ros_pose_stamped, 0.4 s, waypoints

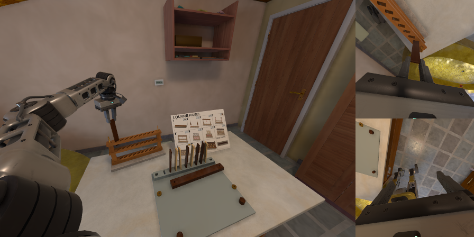R 320 -220 411, 0 0 -100, 0 -100 0, 110. L 334 696 311, -4 17 -99, -98 -18 1, 24. Base. Head 39 25. Camera 112 58 584, 70 57 -42, 63 -78 0
right_pose: {position: {x: 0.3202, y: -0.2199, z: 0.4112}, orientation: {x: -1.000, y: 0.000, z: 0.000, w: 0.001}}
right_gripper: {position: 0.1100}
left_pose: {position: {x: 0.3336, y: 0.6962, z: 0.3113}, orientation: {x: -0.765, y: 0.638, z: 0.068, w: 0.053}}
left_gripper: {position: 0.0235}
base: {forward: 0.0000, left: 0.0000, turn_left: 0.000}
head: {pan: 0.681, tilt: 0.435}

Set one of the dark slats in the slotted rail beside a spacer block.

right_pose: {position: {x: 0.3201, y: -0.2199, z: 0.4113}, orientation: {x: -1.000, y: 0.000, z: 0.000, w: 0.001}}
left_pose: {position: {x: 0.3335, y: 0.6964, z: 0.2473}, orientation: {x: -0.765, y: 0.638, z: 0.067, w: 0.054}}
left_gripper: {position: 0.0167}
